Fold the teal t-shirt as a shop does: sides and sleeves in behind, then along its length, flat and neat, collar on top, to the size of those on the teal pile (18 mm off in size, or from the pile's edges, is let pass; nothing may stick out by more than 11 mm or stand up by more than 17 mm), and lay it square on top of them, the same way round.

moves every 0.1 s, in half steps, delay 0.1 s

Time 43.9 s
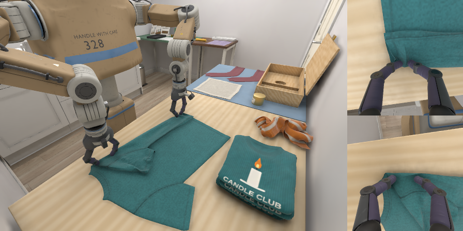C534 R438611349485598514570500571040t500471646i500528647e408512321 L507611417499600500430500429011t500514645i500487646e519512461

Ri500501500 L500498502
Rt500499501
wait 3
L498500504t500501501i500498501
L498500504502502498500t500506501i500494501
L498500504t500510501i500489501
Rt500500499 Lt500510501i500489501
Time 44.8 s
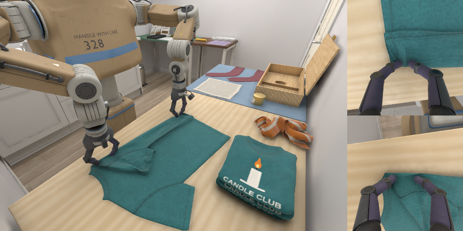C534 R438611349485598514570500571040t500471647i500528647e408512321 L507611417500600501429501429018t500518646i500484646e518512460

L498498504t500509500i500489500
Lt500508500i500491500
R500496502 L498498502t500507500i500492500
R498494502t500500501 L498496502
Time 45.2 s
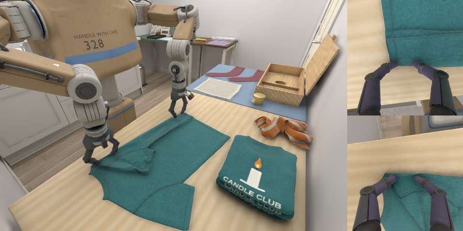C534 R438611348485598514570500571040t500471646i500528647e408512321 L507611417500600501429501429036t500526645i500474646e518512460

R498492502 Lt500499500i500503500
R500492502t500504500i500496500 L500494502t500490498i500515497
R500492502t500510497i500484496 L500494502t500480494i500529490
R500490502500498500500t500521493i500469489 L500492502500498500500t500475490i500535483
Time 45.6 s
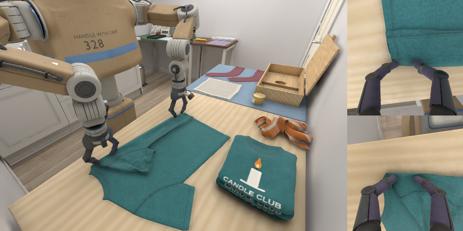C534 R438610348485598514570500572031t500476645i500523646e407511321 L507611417500600501429501429013t500517643i500487643e518511460

R502488500500496498500t500524490i500465483 L500488500500494500500t500485495i500521491
R502484500498494498500t500493503i500511504 L500484500498492500500t500515506i500479509
R502480498498492498500 L502480500498492498500
R502484500500494498500 L502484502500494498500
